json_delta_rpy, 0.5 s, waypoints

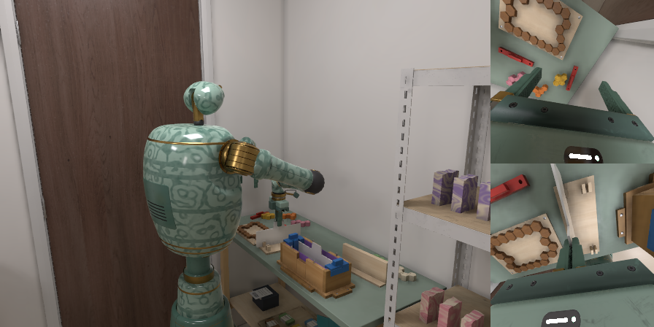R 420 -65 110, 0 0 -100, -35 -94 0, 3. L 516 242 226, 0 0 -100, 0 100 0, 110. Base. Camera -773 -1126 747, 67 72 -21, 73 -68 -2

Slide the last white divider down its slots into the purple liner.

{"right": {"position": {"x": -0.2, "y": -1.2, "z": 45.5}, "rotation": {"roll": 0.1, "pitch": -0.1, "yaw": -0.5}, "grip": 0.00}, "left": {"position": {"x": -0.3, "y": -0.2, "z": 0.2}}, "base": {"forward": 0.0, "left": 0.1, "turn_left": 0.0}}
